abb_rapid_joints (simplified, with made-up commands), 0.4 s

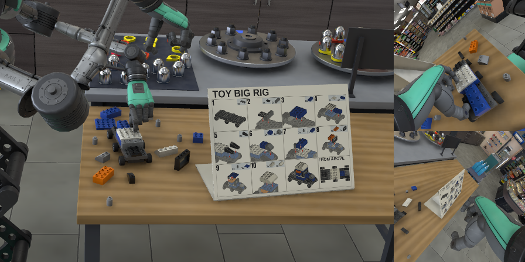R joints 79 39 -42 108 63 -101 35, 498 -131 417, 0 0 -100, 96 29 0, 36, tips 15 12 112, 15 82 114, 6 43 74, -10 40 66, -21 39 59. L joints 38 53 -50 94 97 -60 -66, 442 172 59, 2 -9 -100, -10 99 -9, 40, tips 17 -5 117, 15 -78 115, 6 -43 74, -10 -40 66, -21 -39 59. Torso joints 303. Base. Camera 344 -1588 969, 14 88 -46, 99 -12 8
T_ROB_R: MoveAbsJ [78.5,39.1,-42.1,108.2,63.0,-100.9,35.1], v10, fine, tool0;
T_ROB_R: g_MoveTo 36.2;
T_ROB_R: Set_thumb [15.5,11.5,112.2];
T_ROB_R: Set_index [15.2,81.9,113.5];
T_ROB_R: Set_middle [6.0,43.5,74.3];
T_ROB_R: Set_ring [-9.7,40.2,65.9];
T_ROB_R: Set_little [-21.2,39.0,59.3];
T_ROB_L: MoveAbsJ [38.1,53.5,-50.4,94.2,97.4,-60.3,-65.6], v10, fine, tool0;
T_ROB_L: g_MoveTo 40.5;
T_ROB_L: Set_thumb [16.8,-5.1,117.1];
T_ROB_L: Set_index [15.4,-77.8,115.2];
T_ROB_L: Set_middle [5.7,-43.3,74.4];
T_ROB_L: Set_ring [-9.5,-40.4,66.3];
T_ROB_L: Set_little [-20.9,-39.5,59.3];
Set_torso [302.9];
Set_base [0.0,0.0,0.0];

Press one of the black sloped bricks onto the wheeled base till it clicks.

T_ROB_R: MoveAbsJ [78.6,39.0,-42.1,108.1,63.0,-101.0,35.1], v10, fine, tool0;
T_ROB_R: g_MoveTo 36.7;
T_ROB_R: Set_thumb [15.4,11.5,112.2];
T_ROB_R: Set_index [15.3,82.5,113.2];
T_ROB_R: Set_middle [6.1,43.5,74.4];
T_ROB_R: Set_ring [-9.8,40.6,65.7];
T_ROB_R: Set_little [-20.8,38.6,58.8];
T_ROB_L: MoveAbsJ [40.6,54.0,-53.0,95.5,95.0,-60.9,-62.2], v30, fine, tool0;
T_ROB_L: g_MoveTo 32.7;
T_ROB_L: Set_thumb [15.2,-11.0,116.0];
T_ROB_L: Set_index [15.9,-75.6,117.1];
T_ROB_L: Set_middle [5.7,-43.4,74.5];
T_ROB_L: Set_ring [-9.6,-40.5,65.9];
T_ROB_L: Set_little [-20.7,-39.5,59.3];
Set_base [0.0,0.1,0.0];
